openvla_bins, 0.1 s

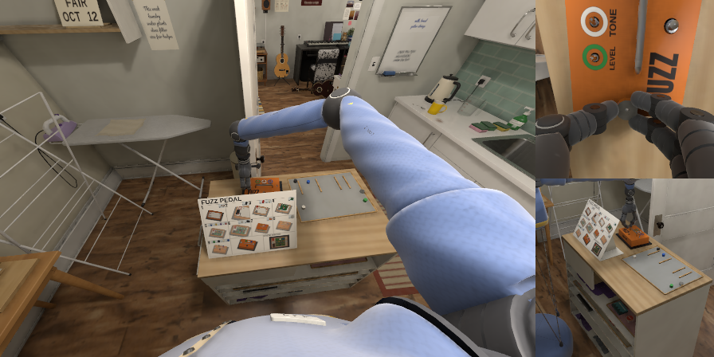R -121 34 1049, 1 68 73, 0 73 -68, 13, tips 0 -19 175, 15 16 177, -15 16 177. Base. Camera 868, 0 -68 -73

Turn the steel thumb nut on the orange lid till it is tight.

128 128 128 127 141 142 0 128 128 128 128 128 128 128 128 128 128 128 128
